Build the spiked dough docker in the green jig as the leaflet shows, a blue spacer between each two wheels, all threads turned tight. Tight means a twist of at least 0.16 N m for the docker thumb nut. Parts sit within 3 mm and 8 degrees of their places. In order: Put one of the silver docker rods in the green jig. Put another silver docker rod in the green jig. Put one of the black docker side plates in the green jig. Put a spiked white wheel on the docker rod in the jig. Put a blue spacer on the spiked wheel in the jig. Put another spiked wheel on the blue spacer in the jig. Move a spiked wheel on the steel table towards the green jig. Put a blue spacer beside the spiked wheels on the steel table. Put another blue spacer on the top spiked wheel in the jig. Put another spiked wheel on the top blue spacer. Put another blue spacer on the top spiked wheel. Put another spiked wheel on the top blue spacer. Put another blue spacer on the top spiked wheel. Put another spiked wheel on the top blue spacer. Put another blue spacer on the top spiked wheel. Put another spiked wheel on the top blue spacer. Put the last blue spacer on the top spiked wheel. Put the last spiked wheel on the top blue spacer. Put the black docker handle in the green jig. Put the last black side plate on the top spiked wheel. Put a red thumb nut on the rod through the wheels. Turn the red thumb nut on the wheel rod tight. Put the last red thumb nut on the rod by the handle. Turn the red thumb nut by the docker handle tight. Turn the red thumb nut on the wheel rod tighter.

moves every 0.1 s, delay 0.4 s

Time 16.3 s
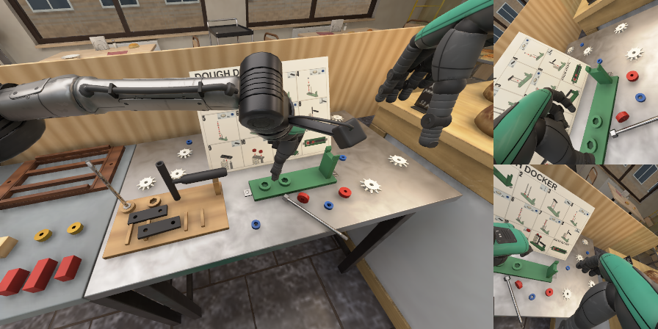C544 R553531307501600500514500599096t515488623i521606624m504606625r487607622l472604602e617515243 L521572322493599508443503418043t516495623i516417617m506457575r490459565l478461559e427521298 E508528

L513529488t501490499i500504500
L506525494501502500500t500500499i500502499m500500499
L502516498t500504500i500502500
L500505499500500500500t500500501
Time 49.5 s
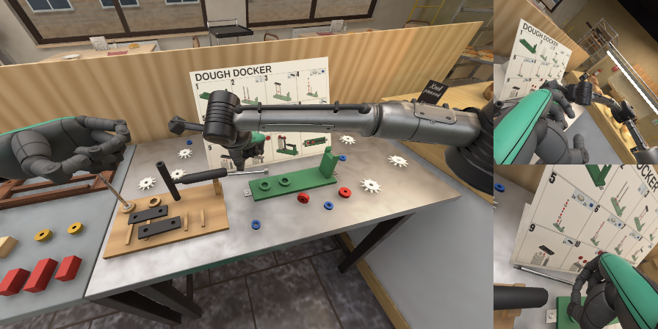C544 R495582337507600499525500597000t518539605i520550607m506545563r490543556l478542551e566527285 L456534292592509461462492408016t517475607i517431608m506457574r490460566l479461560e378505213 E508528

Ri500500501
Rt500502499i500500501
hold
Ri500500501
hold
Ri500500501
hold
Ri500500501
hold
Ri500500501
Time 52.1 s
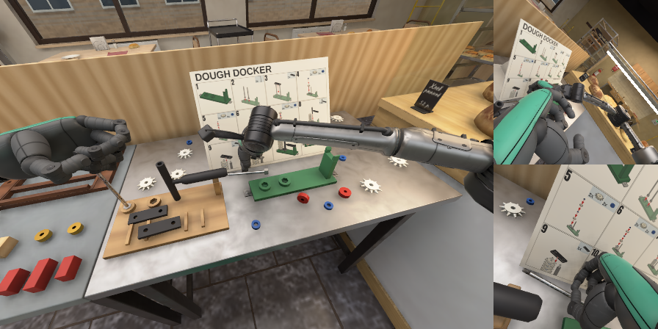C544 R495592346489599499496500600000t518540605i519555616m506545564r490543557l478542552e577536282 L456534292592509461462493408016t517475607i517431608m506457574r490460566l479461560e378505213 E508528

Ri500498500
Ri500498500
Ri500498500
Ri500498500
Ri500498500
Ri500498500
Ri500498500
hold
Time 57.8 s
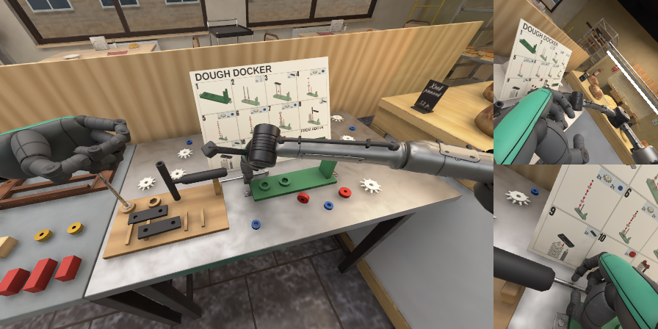C544 R496596341489599499495500600014t518534606i517582623m506543572r490540564l479539558e580537281 L456534292592509461462493408016t517475607i517431608m506457574r490460566l479461560e378505213 E508528

R490505506500490494500i501495485
R493504505500492496500i501492493
R497503502i501490499
R500501501501499499500i501495500
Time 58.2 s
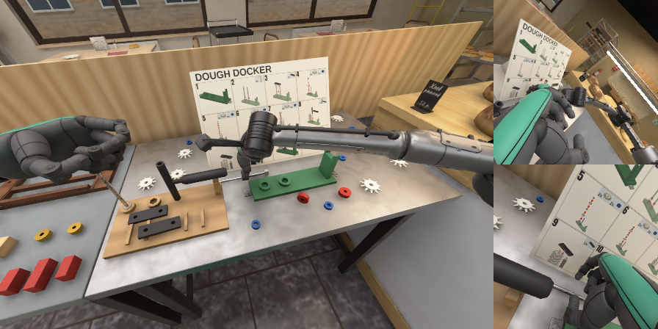C544 R493593342496600500486500599018t518528606i516579615m506543574r490540565l479539559e576535283 L456534292592509461462493408016t517475607i517431608m506457574r490460566l479461560e378505213 E508528

Ri501495500
Rt499499500i500498499m500500499r500500499l500500499
Ri500498500r499500500
R500501500i500498500r499500500
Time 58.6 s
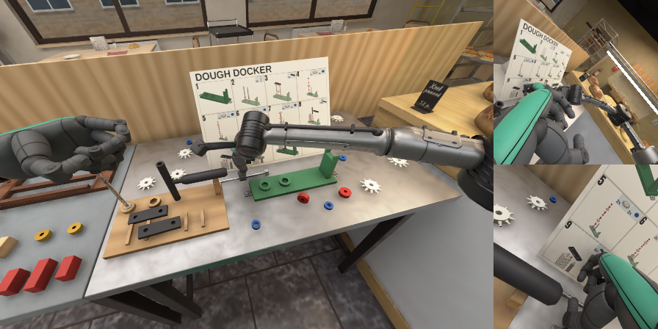C544 R492595344500600500479500598014t518527606i517569608m506544575r490540566l479539560e574535283 L456534292592509461462492408016t517475607i517431608m506457574r490460566l479461560e378505213 E508528

R501508500t500501500i500499500r500500501
R501515499500499501500m500500501l501500500
R501516500
R500513500
R500508500
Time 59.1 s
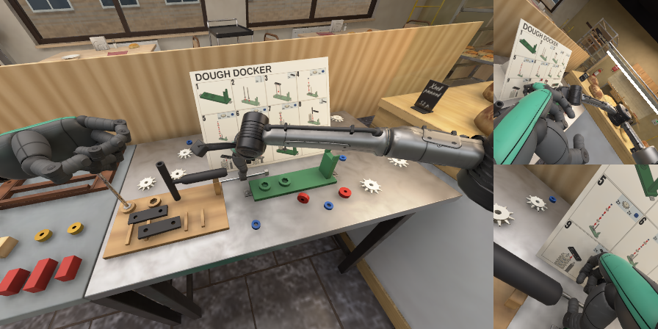C544 R492595344500600500479500598014t517526606i518566608m506544574r489540566l478539559e574536283 L456534292592509461462493408016t517475607i517431608m506457574r490460566l479461560e378505213 E508528

hold
hold
Ri500501500
hold
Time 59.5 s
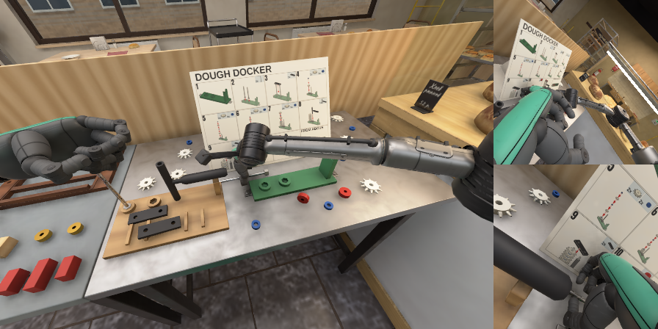C544 R492601344500600500478500598013t517527606i517566607m506544575r490540566l479539559e574539283 L456534292592509461462492408016t517475607i517431608m506457574r490460566l479461560e378505213 E508528

hold
R500501500
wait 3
R500501500
R500503500i499500501
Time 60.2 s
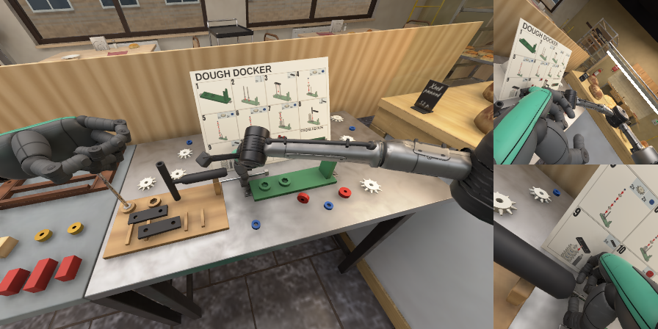C544 R492602344499600500478499598013t517528606i517567607m506544575r490540566l479539559e574539283 L456534292592509461462493408016t517475607i517431608m506457574r490460566l479461560e378505213 E508528

R501505500
R500504500
R500502500i500499500
hold
Ri500499499
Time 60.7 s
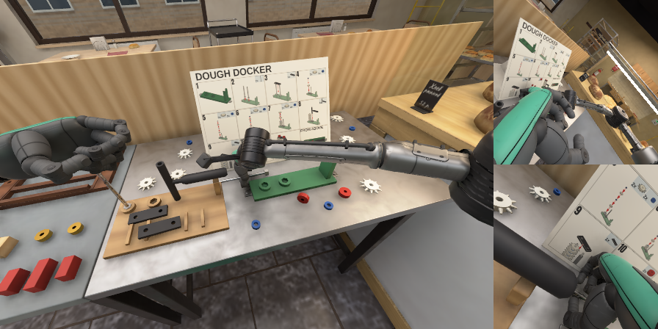C544 R492603344499600500478499598013t517528606i517567608m506544575r490540566l479539559e574540283 L456534292592509461462493408016t517475607i517431608m506457574r490460566l479461560e378505213 E508528

Rt500501500i500498499
Rt501505500i501494499
Ri501495500
Ri500495500
Ri500495500
Rt500501500i501495500
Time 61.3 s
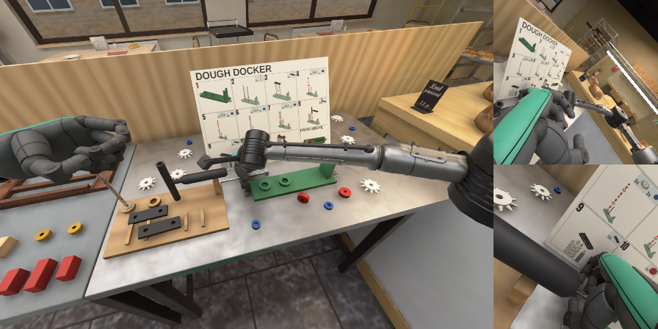C544 R492604344499600500478500598012t517528606i517565608m506544575r490540566l479539559e574540283 L456534292592509461462493408016t517475607i517431608m506457574r490460566l479461560e378505213 E508528

Rt500502500i501495500
Rt500503500i501495500
Rt499504500i500495500
Rt500501500i499500500
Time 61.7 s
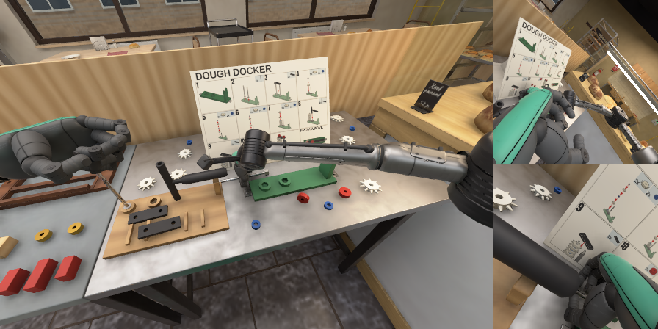C544 R492604344500600500478500598003t518533606i518558608m507544575r490540566l479539559e574540283 L456534292592509461462493408016t517475607i517431608m506457574r490460566l479461560e378505213 E508528

Rt500501499i500498498m500500499r500500499
Rt501503498i501496497m500500497r500500497l500501498
Rt501505497i502494496l500500497
Ri501495497m500500497r500500497l501500497
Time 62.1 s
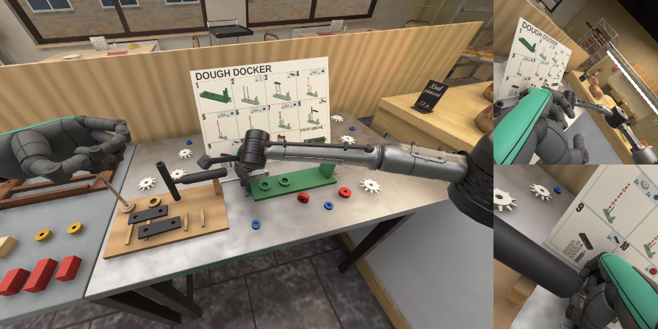C544 R492603344499600500478500598000t517535607i519554609m507544575r490540566l479539559e574540283 L456534292592509461462493408016t517475607i517431608m506457574r490460566l479461560e378505213 E508528

Rt500506497i500494497m500500497r500500497l501500498
Ri500494498m500500497r500500497l501501498
Rt500505498m500500497r500500497l500500498
Ri501494497m500500497r500500497l500500498
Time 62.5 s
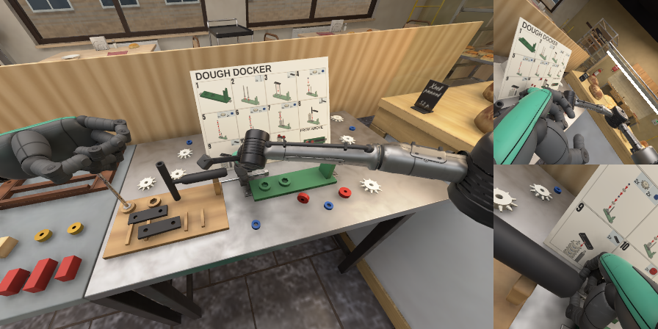C544 R492604344500600500478500598000t518536606i520553607m507544572r490540563l479539557e574540283 L456534292592509461462492408016t517475607i517431608m506457574r490460566l479461560e378505213 E508528

R500496500
R500491501m500500497r500501497l500501498
R499484503e498489501
R499480503m500500497
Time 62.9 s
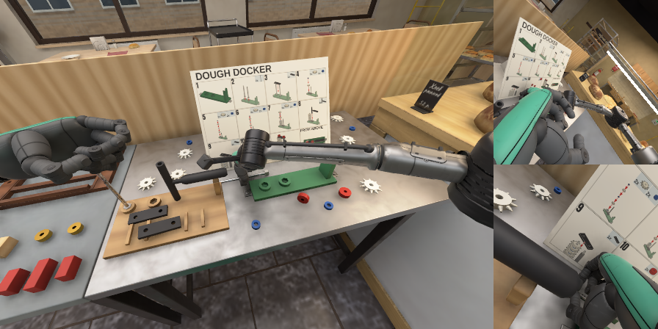C544 R492604344499600500478500598000t518536606i519553608m507544568r490540560l479539554e574540283 L456534292592509461462493408016t517475607i517431608m506457574r490460566l479461560e378505213 E508528

R499476503500500499500
R500475503m500501498r499501499l500501499
R499475503
R499480503
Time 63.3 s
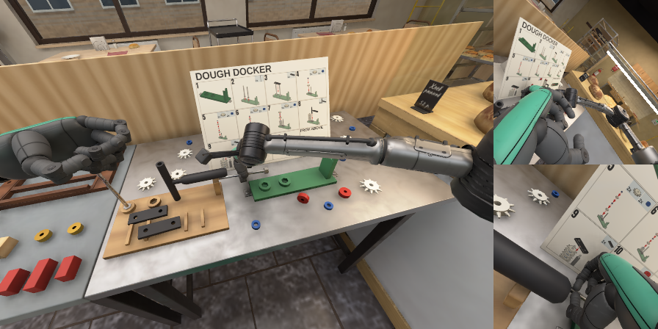C543 R492598345499600500478500598000t517536606i519553608m507544564r490541557l479540552e574537283 L456534293592509461462493408016t517475607i517431608m506457574r490460566l479461560e378505213 E508528

R499487502r500502499
hold
hold
hold
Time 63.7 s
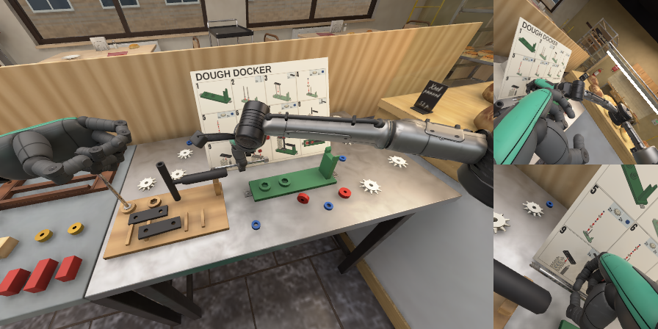C543 R492589346500600500478500598000t517536606i519553608m507545562r490542556l478541551e573533283 L456534293592509461462492408016t517475607i517431608m506457574r490460566l479461560e378505213 E508528

R501499499
L501499501501499500500
L502497506503498500500
L503495511506496499500
L503492517509493499500
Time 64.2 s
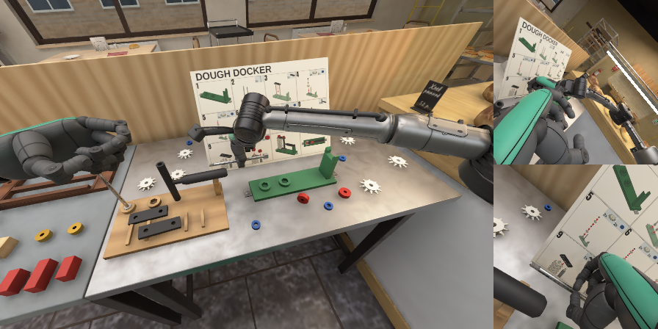C544 R492587346500600500478500598000t517536606i519553608m507545562r490543556l478541551e573532283 L456534293592509461462492408016t517475607i517431608m506457574r490460566l479461560e378505213 E508528

L504490522512491500500e496507505
L505487526514489500500e496507508
L506486530515486500500e495510509
L505483534516484501500e494513510
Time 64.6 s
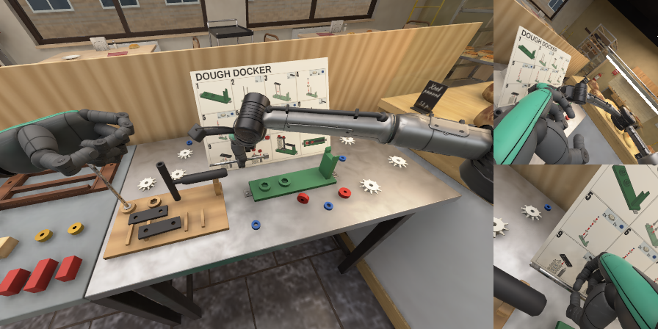C544 R492587346500600500478500598000t517536606i519553608m507545562r490543556l478541551e573532283 L457533297594511467467500406016t517475607i517431608m506457574r490460566l479461560e377507214 E508528

L504482535516483503500e493515512
L503482537515481504500e493517514
L502482537513480506500e494517516
L501484535511480509500e494519518
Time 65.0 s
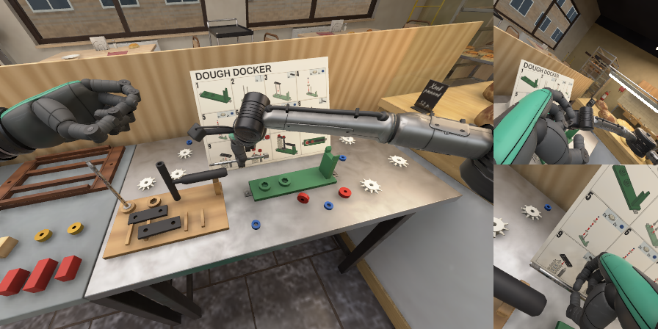C544 R492587346500600500478500598000t517536606i519553608m507545562r490543556l478541551e573532283 L459527311598517488484521404016t517475607i517431608m506457574r490460566l479461560e375511218 E508528

L500486533509480511500e494519518
L500490528506482513500e496519521
L501495523502484516500e498520524
L501496517499487518500e499520525
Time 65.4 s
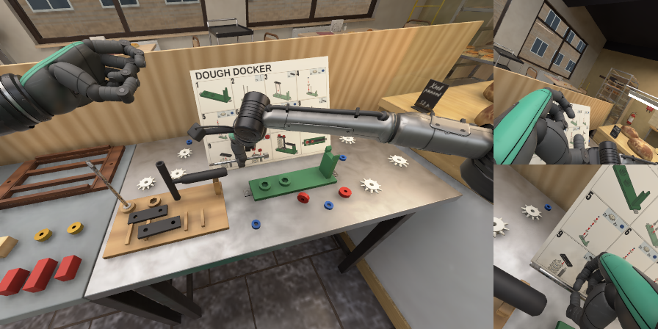C544 R492587346500600500478500598000t517536606i519553608m507545562r490543556l478541551e573532283 L460520327595526518506540408016t517475607i517431608m506457574r490460566l479461560e372518225 E508528

L499498510497490520500e500517523
R500499500 L497500503494493520500e501514522
L496506499490495518500
L498511497487496516500
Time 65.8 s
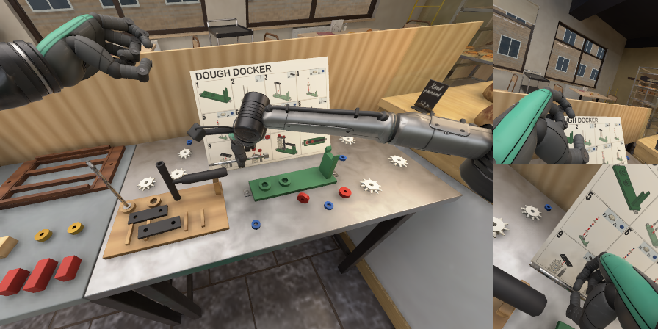C544 R492587346500600500478500598000t517536606i519553608m507545562r490543556l478541551e573532283 L460518338581544539517546413016t517475607i517431608m506457574r490460566l479461560e371525235 E508528

L500512494487498516500e505506525
Re499498500 L501511490487500517500e506500523
L502510486488501518500e506495523
L501509484488502519500e507493523
